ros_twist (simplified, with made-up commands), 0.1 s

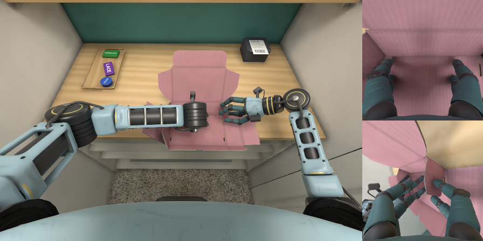R 450 -173 76, 21 78 -58, -14 -57 -81, 38, tips 19 -25 131, 19 29 133, -19 25 130, -19 -25 131. L 452 -41 23, 47 -1 -88, -3 -100 0, 112, tips 19 66 131, 19 -65 131, -19 -67 130, -19 67 130. Base. Head 0 60. Camera 116 -1 585, 51 0 -86, 0 -100 0

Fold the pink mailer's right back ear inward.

right_twist: {linear: {x: -0.122, y: -0.165, z: -0.043}, angular: {x: -0.06, y: 0.02, z: 0.01}}
right_gripper: {position: 0.023}
right_thumb: {thumb_x: 0.000, thumb_y: 0.000, thumb_z: 0.000}
right_index: {index_x: 0.000, index_y: -0.014, index_z: -0.006}
right_middle: {middle_x: 0.000, middle_y: 0.000, middle_z: 0.000}
right_ring: {ring_x: 0.000, ring_y: 0.000, ring_z: 0.000}
left_twist: {linear: {x: 0.003, y: 0.001, z: -0.002}, angular: {x: 0.00, y: 0.00, z: 0.00}}
left_gripper: {position: 0.112}
left_thumb: {thumb_x: 0.000, thumb_y: 0.000, thumb_z: 0.000}
left_index: {index_x: 0.000, index_y: 0.000, index_z: 0.000}
left_middle: {middle_x: 0.000, middle_y: 0.000, middle_z: 0.000}
left_ring: {ring_x: 0.000, ring_y: 0.000, ring_z: 0.000}
cmd_vel: {linear: {x: 0.000, y: 0.000}, angular: {z: 0.00}}
head: {pan: 0.00, tilt: 0.00}
